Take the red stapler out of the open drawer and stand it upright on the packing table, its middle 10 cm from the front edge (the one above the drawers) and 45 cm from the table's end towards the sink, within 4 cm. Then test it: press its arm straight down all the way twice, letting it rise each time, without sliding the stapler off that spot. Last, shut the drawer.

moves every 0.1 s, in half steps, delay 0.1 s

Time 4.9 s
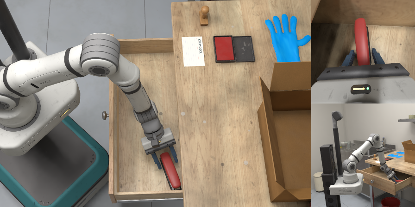C565 R507888366534575443407517468048e459755401

hold
hold
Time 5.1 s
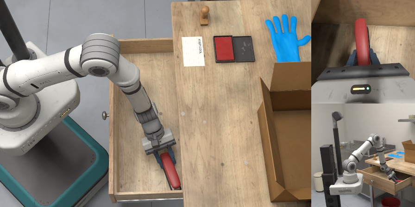C565 R507888366534575443407517468036e459755401

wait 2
R492490504
R482478511502502502500
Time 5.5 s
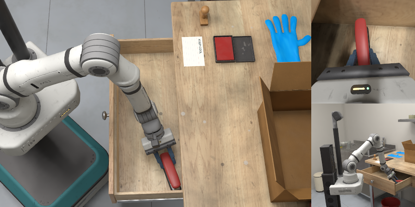C565 R507888366534575443407517468035e459755401

R467454521500504502500
R455434529496506500500
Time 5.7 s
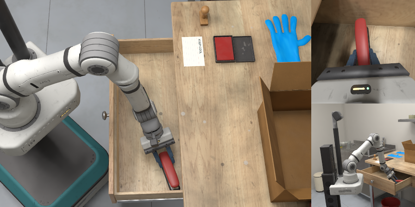C565 R505886367533576444407517468035e457753401

R457412537490508498500
R467398539488510496500
